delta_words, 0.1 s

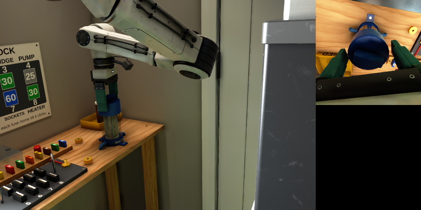R -182 260 897, 0 100 0, -21 0 -98, 94. Base. Camera 405, -2 29 96, 100 5 0

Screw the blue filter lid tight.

R right 1 ccw 3 B500500500
